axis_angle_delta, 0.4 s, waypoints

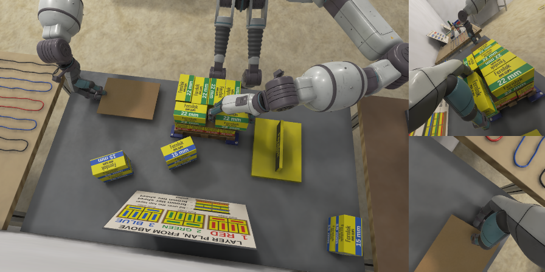R 505 -611 45, 4 74 -67, -4 -67 -74, 22, tips 22 38 152, 30 80 154, 6 81 154. L 644 -54 172, 1 -1 -100, 7 100 -1, 119, tips 21 11 152, 30 -131 152, 6 -125 154. Camera 1075 -135 1037, -38 -2 -93, -6 100 1

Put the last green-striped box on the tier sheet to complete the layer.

right position: 0.1 2.4 -0.3; rotation: -0.25 -0.73 -0.64 0.1; gripper: 2.6; thumb: 0.0 -0.3 0.0; index: 0.0 0.1 0.1; middle: 0.0 0.1 0.1
left position: -1.0 0.1 -1.9; rotation: -0.83 0.55 -0.07 0.3; gripper: 10.4; thumb: 0.0 -2.7 0.4; index: -0.1 1.9 0.5; middle: 0.0 1.2 0.1
